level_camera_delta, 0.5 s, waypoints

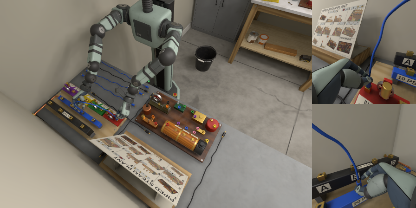R -511 875 508, 13 62 -77, -98 0 -17, 11, tips 12 23 104, 12 58 105, 6 37 62, -9 34 56. L -286 912 462, -74 63 -24, -29 2 96, 0, tips 17 -33 105, 13 -46 106, 6 -37 53, -9 -36 47. Base. Camera 994, -4 86 52, 100 5 0

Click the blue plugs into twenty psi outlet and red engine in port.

R499491496500500500499t500499501i500498500m500500500r500500499 L500501499500500500500t498480492i504520491m500500500r500500500 B500500500
